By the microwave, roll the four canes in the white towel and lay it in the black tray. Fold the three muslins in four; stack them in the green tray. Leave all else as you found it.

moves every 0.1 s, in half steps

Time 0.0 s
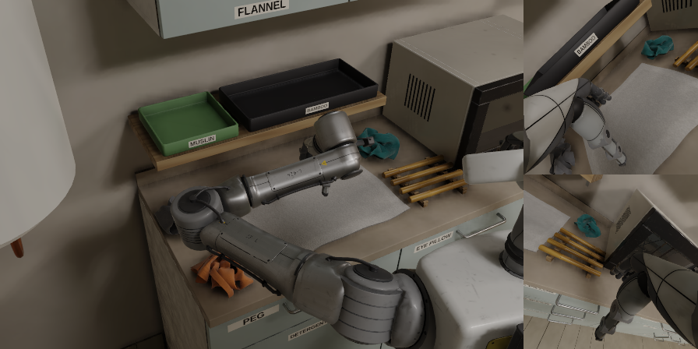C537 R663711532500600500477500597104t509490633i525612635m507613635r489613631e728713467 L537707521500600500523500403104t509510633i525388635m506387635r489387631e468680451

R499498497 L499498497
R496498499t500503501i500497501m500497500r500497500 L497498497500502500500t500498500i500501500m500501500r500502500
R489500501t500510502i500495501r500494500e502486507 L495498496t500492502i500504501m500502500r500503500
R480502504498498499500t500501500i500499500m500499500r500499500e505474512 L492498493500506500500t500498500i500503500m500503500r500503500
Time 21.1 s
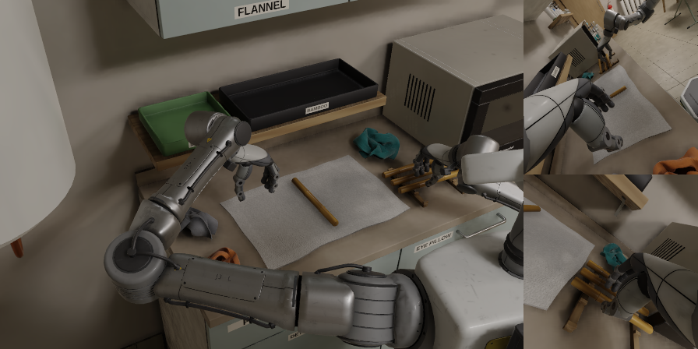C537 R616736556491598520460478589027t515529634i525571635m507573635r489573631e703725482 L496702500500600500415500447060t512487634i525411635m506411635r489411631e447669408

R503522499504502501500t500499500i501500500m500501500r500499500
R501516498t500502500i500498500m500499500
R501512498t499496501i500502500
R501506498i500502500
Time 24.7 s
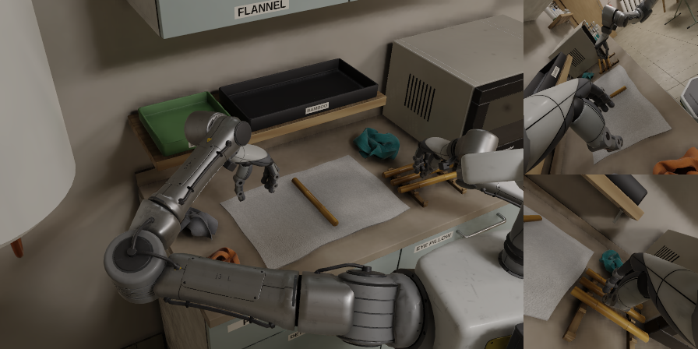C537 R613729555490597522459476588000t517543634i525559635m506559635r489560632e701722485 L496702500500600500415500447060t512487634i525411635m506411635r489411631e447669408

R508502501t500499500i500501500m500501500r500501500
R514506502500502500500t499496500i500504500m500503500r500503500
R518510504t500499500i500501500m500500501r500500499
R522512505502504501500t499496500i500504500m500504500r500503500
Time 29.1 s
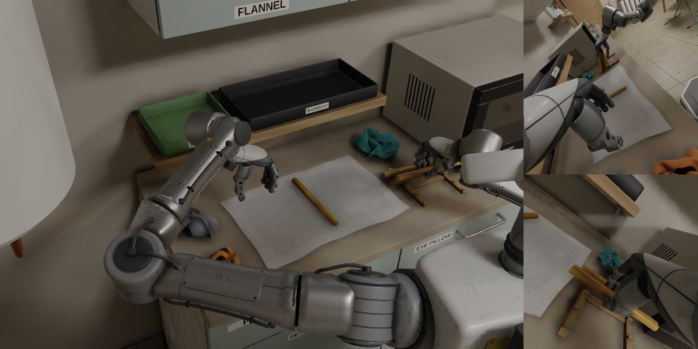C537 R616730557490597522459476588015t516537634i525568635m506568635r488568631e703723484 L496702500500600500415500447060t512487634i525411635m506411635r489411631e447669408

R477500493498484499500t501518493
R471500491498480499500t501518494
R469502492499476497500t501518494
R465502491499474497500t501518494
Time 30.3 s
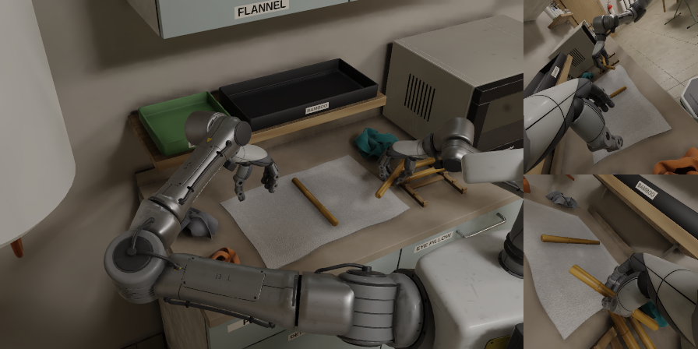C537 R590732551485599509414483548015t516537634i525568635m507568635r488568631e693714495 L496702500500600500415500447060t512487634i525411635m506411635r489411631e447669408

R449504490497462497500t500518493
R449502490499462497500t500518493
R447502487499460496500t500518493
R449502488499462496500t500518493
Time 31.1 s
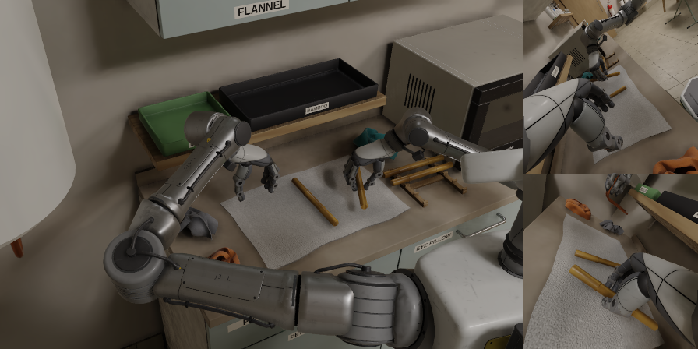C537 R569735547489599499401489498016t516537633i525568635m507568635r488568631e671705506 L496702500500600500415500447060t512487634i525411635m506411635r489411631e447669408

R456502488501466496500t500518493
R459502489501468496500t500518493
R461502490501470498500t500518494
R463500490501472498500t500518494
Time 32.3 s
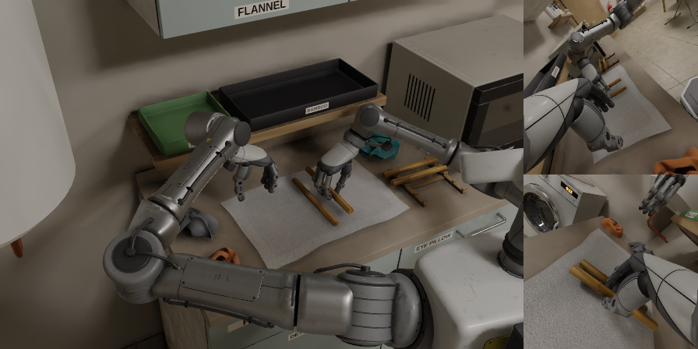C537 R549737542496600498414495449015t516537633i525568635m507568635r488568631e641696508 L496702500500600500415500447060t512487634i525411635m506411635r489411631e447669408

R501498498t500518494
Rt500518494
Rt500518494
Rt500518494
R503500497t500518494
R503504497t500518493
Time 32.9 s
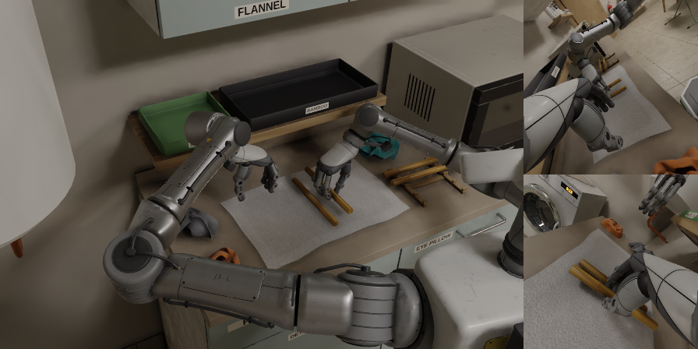C537 R549737542495600498414495449016t516536634i525568635m507568635r489567631e641696508 L496702500500600500415500447060t512487634i525411635m506411635r489411631e447669408

R501510496t500518493
R501514496t500518494
R501518496t500518494
R501518496t500518494
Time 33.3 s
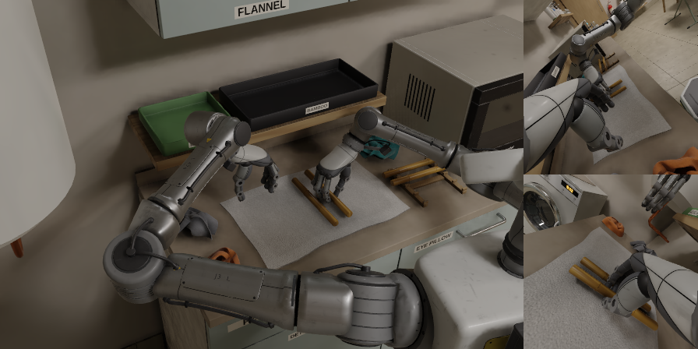C537 R548740542495600498414495449016t516536633i525568635m507568635r489567631e641698508 L496702500500600500415500447060t512487634i525411635m506411635r489411631e447669408

R502514494t500518494
R501510496t500518494
R503506497t500518494
Rt502519494i499489497m500495498r499497499
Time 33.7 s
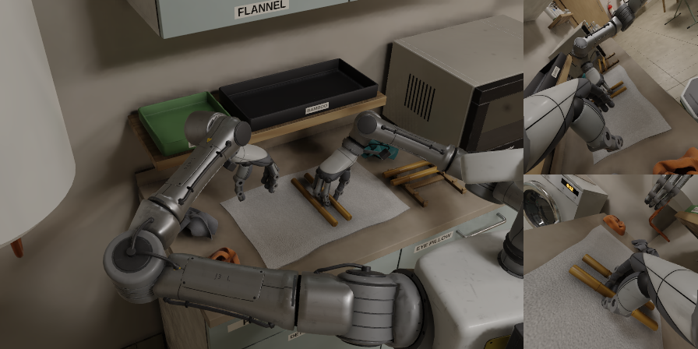C537 R548743542495600497414494449015t516536634i525568635m507568635r489567631e641699507 L496702500500600500415500447060t512487634i525411635m506411635r489411631e447669408

Rt501515495i499492497m500496498
R504500499t501513496i499493498m500496499r499498499
Rt501511497i499494498m500497499r500499499
Rt500503499i500498500m500501500r500501500
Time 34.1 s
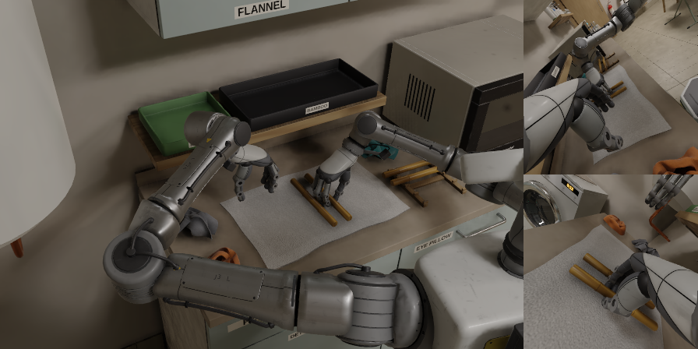C537 R548743542495600498414495449016t516536634i525568635m507568635r488568631e641700507 L496702500500600500415500447060t512487634i525411635m506411635r489411631e447669408

Rt499496500i500502500m500503500r500504500
Rt499494500i500503500m500503500
Rt499493501m500503500r500503500
Rt499493501i500502500
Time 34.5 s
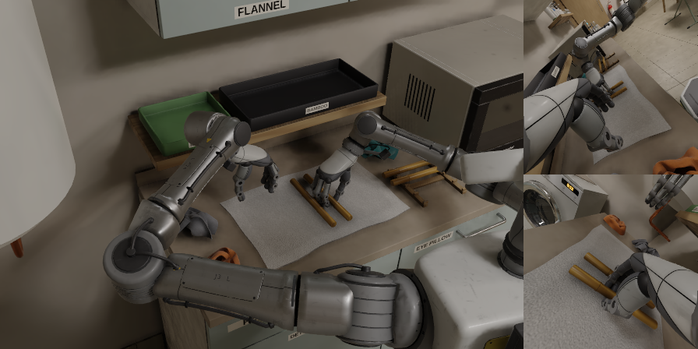C537 R548743542495600498414495449020t516534633i525570635m507570635r488571631e641700507 L496702500500600500415500447060t512487634i525411635m506411635r489411631e447669408

Rt499493501
Rt499493501
Rt499493502
Ri500502501
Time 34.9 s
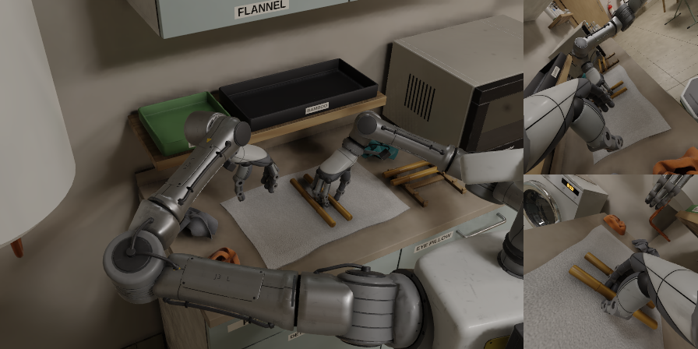C537 R548743542495600498414495449024t515531634i525571635m507571635r488572631e641699507 L496702500500600500415500447060t512487634i525411635m506411635r489411631e447669408

Rt500501500i500499500m499500500r500496500
R504498499t500508498i500495499m500497500r500494500
R504490499t501508498e494488504
R504478499t500505499i500497499m500498500
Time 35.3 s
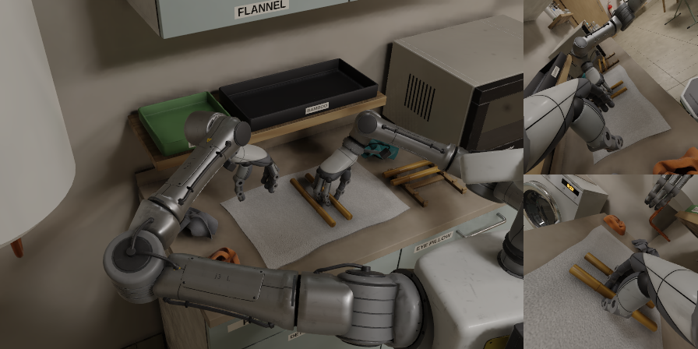C537 R549742542495600498414495449018t516535633i525569635m507569635r488567632e641699508 L496702500500600500415500447060t512487634i525411635m506411635r489411631e447669408

R504462499t499497501i500501500m500501500r500499500
R507452498
R509454499
R510464501t500497500i500501500m500501500r500505500
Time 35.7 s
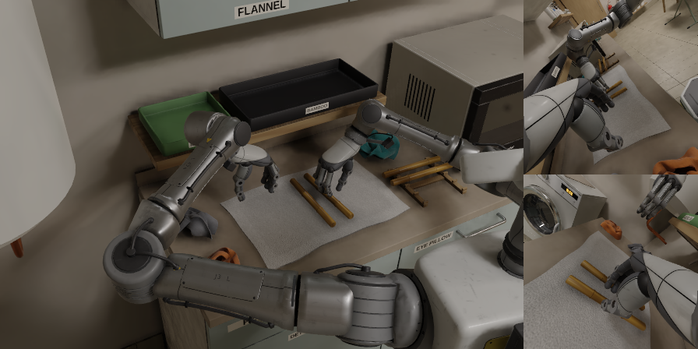C537 R550733542495600498414495449022t515532634i525570635m507570635r488567632e642695509 L496702500500600500415500447060t512487634i525411635m506411635r489411631e447669408

R510480503
R511492504498504499500
R518498504500508500500
R522500505499510502500
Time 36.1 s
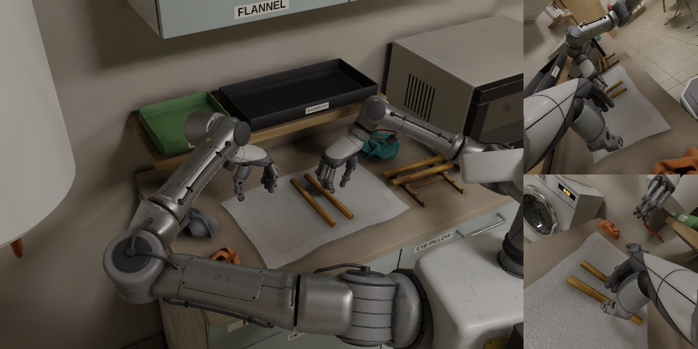C537 R552732544495600498412495452025t515530634i525571635m506571635r488572632e645694509 L496702500500600500415500447060t512487634i525411635m506411635r489411631e447669408

R527500507499514502500
R529498507499516502500
R533498508499520502500
R537500510499522504500i500501500
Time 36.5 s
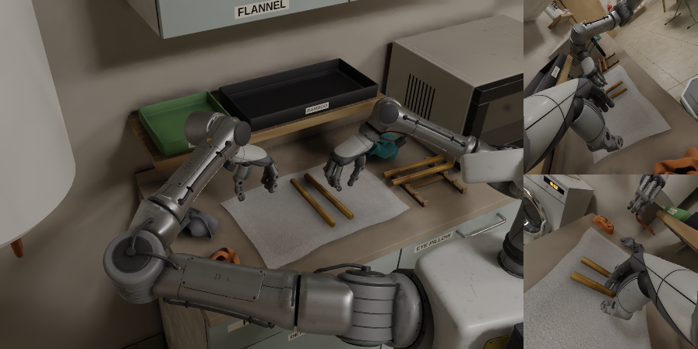C537 R557732545494600498408494462025t515530634i525571635m506571635r488572632e653696509 L496702500500600500415500447060t512487634i525411635m506411635r489411631e447669408

R541500511499526504500
R543500512499528504500e554512494
R544500512499530504500e555512492
R546500513499532504500e556512491
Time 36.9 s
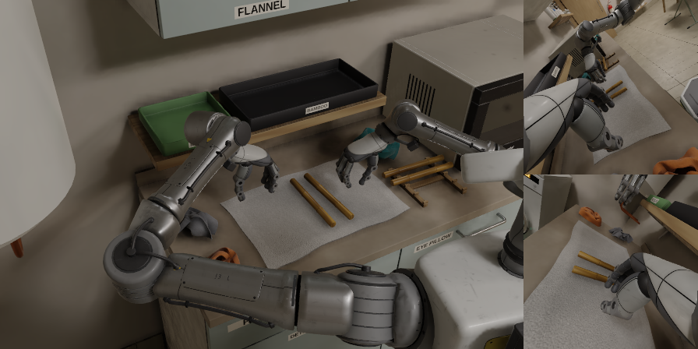C537 R565732548491600498402491481025t515530634i525571635m506571635r488572632e665699508 L496702500500600500415500447060t512487634i525411635m506411635r489411631e447669408

R548500513499534504500
R550500516501534504500
R550502516501534504500
R552502515501536504500
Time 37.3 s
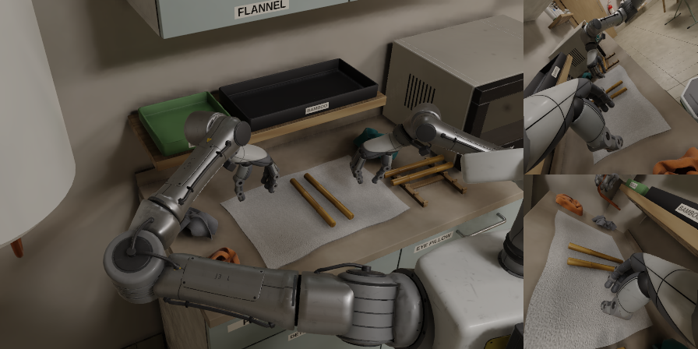C537 R576733552488599501401488509025t515530634i525571635m506571635r488572632e677702505 L496702500500600500415500447060t512487634i525411635m506411635r489411631e447669408

R552502515501538504500
R552500515501538504500m500501500r500501500
R552500515503538505500
R552502515503538505500
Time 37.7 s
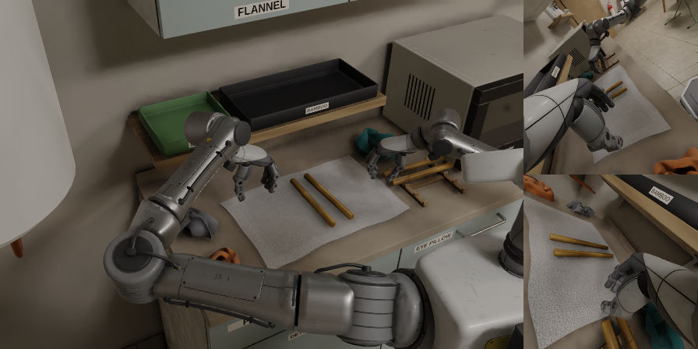C537 R586733556485599506408484536026t515530634i525571635m507572635r488573632e689706500 L496702500500600500415500447060t512487634i525411635m506411635r489411631e447669408

R552502515503538505500
R550500514501538503500
R548500513501536503500
R546500513503534503500
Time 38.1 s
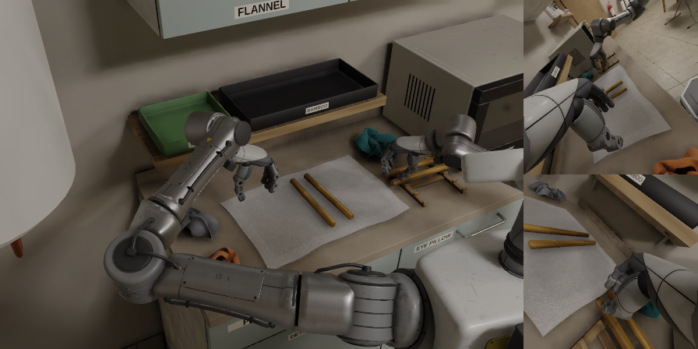C537 R597733560485598511421481559026t515530634i525571635m507572635r488573632e696711495 L496702500500600500415500447060t512487634i525411635m506411635r489411631e447669408

R545502510503534503500
R544502512503534503500
R541502511504532501500
R539502510504528501500
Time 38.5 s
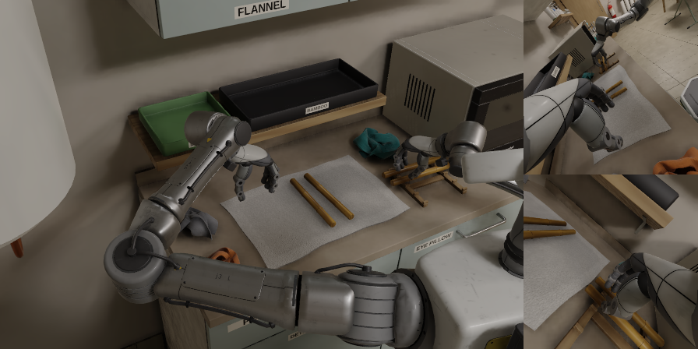C537 R605734563486598516438478575026t515530634i525571635m507572635r488573632e700716490 L496702500500600500415500447060t512487634i525411635m506411635r489411631e447669408

R535500509502526501500
R533500508502524501500
R527500507502522501500
R525500506502520501500
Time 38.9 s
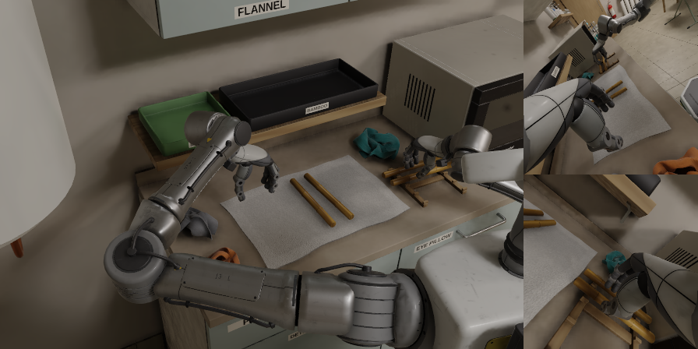C537 R612734565488597520451477584026t515530634i525571635m507572635r488573632e701719488 L496702500500600500415500447060t512487634i525411635m506411635r489411631e447669408

R520498504502516501500
R518500504502514501500
R512500502502510501500
R508500501
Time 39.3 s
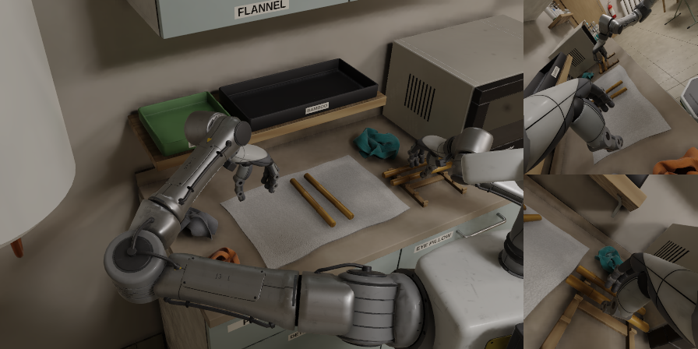C537 R615734566489597522459476588026t515530634i525571635m507572635r488573632e701721487 L496702500500600500415500447060t512487634i525411635m506411635r489411631e447669408

R504498499501502498500
hold
hold
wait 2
R503502499
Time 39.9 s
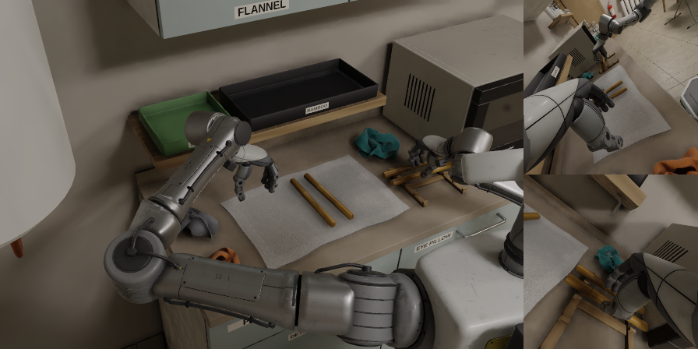C537 R615734566490597522459476588026t515530634i525571635m507572635r488573632e701721487 L496702500500600500415500447060t512487634i525411635m506411635r489411631e447669408

R503508499
R501516498
R501520498
R501520498
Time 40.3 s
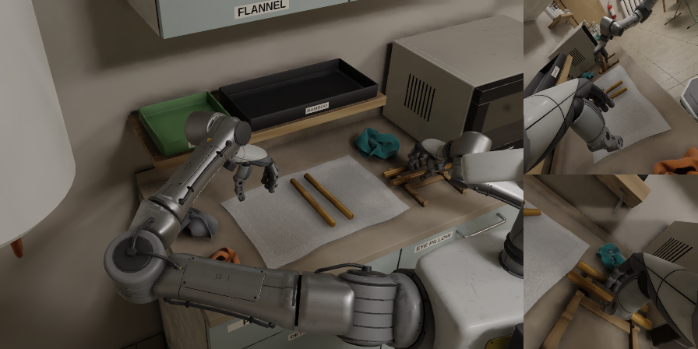C537 R615738566490597522459476588026t515530634i525571635m507572635r488573632e700722486 L496702500500600500415500447060t512487634i525411635m506411635r489411631e447669408

R501520498501500503500
R501516498
R501512498
Rt500499500
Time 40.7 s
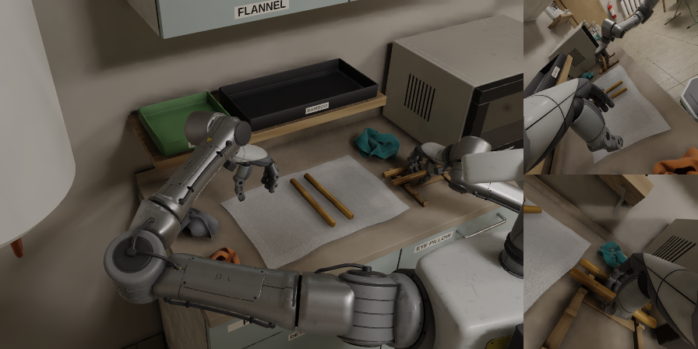C537 R615740566489597523460475588025t515530634i525572635m507572635r488573632e700724484 L496702500500600500415500447060t512487634i525411635m506411635r489411631e447669408

hold
Rt500500501m500499500r500497500
Rt500503501i500497501m500496501r500496500
R500506500m500496500
Ri500496500
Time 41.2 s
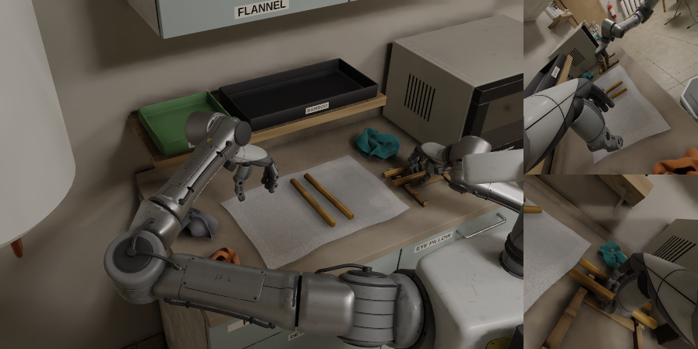C537 R615740566489597522460475588022t515531635i525569636m507569636r488569632e700724484 L496702500500600500415500447060t512487634i525411635m506411635r489411631e447669408

Rt501507498m500498499r500495500
R499506502t501514496i499494498m500496499r500495500
R499506504t502516496i499494498m500496499r500495500
Rt502520494i499491497m500494498r500495498
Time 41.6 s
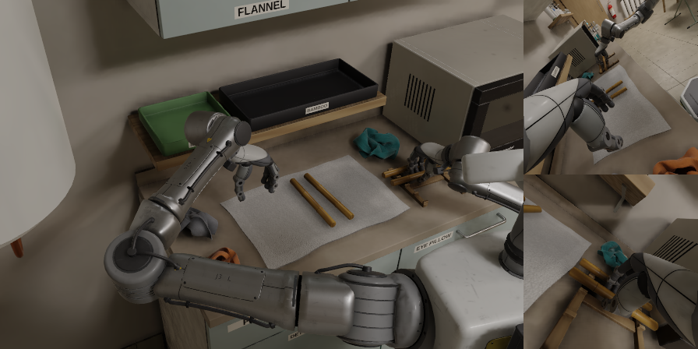C537 R615741567489597522460475588016t516535634i525567635m507567635r488566632e700724485 L496702500500600500415500447060t512487634i525411635m506411635r489411631e447669408

Rt502521494i499490497r500494498
Rt502520493m500494498
Rt502520493
Rt501520493
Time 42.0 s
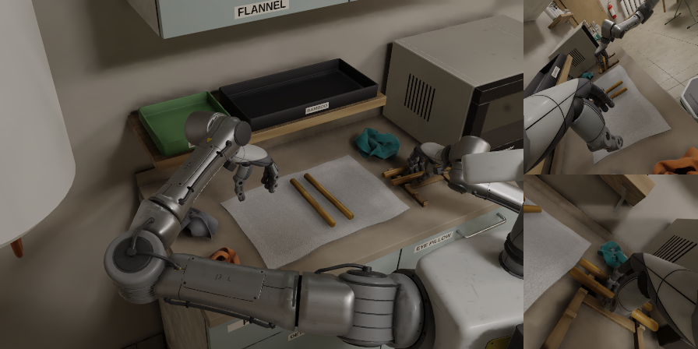C537 R615741567489597522459475588015t516535634i525566635m507566635r488566632e700724485 L496702500500600500415500447060t512487634i525411635m506411635r489411631e447669408

Rt501520493
Rt501520493r501495498
R500496500t501520493
R500486500t501520493
R500472500t501520493
R499462496t501520493
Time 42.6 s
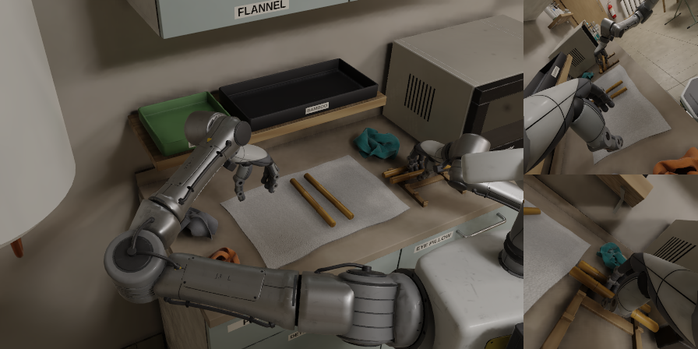C537 R614738567489597522460475588015t516535634i525567635m507566635r489566632e700723486 L496702500500600500415500447060t512487634i525411635m506411635r489411631e447669408

R499456496t501520493e500474519
R499456496t501520493
R499466497t501520493
R497476497t501520493
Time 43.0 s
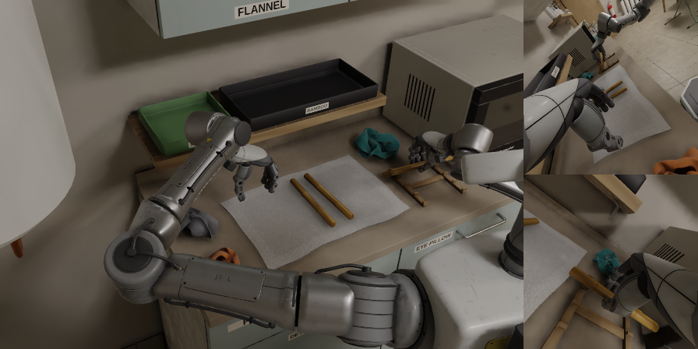C537 R614730567489597522460475588015t516535634i525567635m507566635r489566632e700719488 L496702500500600500415500447060t512487634i525411635m506411635r489411631e447669408

R495486496498498499500t501520493
R494494494498496499500t501520493
R490498493500494500500t501520493
R487500494500490500500t501520493
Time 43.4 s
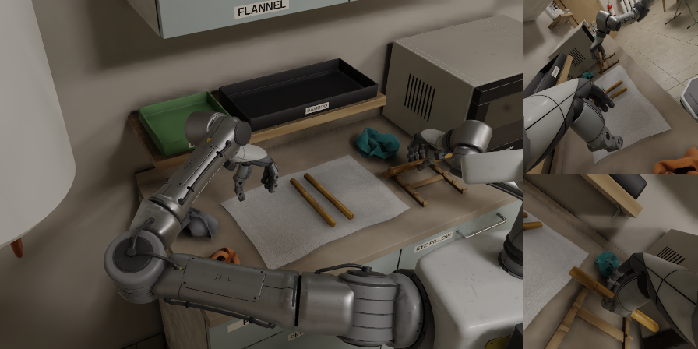C537 R612729566489597521457476587015t516535634i525567635m507566635r489566632e700718489 L496702500500600500415500447060t512487634i525411635m506411635r489411631e447669408

R483500493498486499500t501520493
R482500492498482499500t501520493
R476502490498480499500t501520493
R474502490498478499500t501520493
